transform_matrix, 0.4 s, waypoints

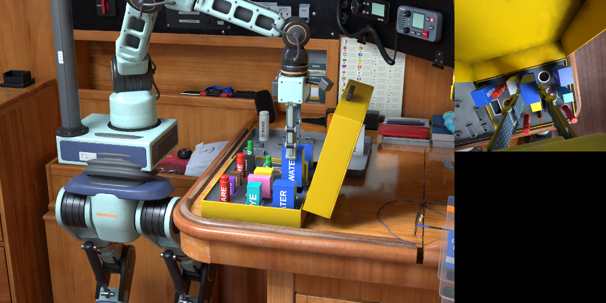R -119 -478 153, 0 0 -100, -100 -1 0, 36. Base. Camera -1704 -760 720, 91 26 -34, 27 -96 -1
matrix: 0.011 -1.000 -0.002 -0.119 -1.000 -0.011 -0.001 -0.478 0.001 0.002 -1.000 0.153; gripper: 0.036
base: 0.000 0.000 0.000

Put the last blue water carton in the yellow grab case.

matrix: 0.011 -1.000 -0.002 -0.118 -1.000 -0.011 -0.001 -0.477 0.001 0.002 -1.000 0.144; gripper: 0.032
